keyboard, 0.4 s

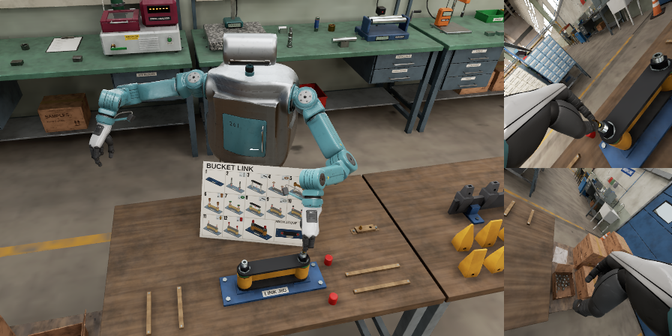R -541 845 1114, 0 100 0, -44 0 -90, 26, tips 15 19 124, 15 75 125, 6 44 74. L 189 940 783, -1 100 -6, 0 6 100, 0, tips 15 -38 124, 16 -54 126, 7 -45 63. Base. Camera 1118, 1 62 79, 100 -2 0

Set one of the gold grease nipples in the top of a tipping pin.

L> f5 thumb 1 1 1
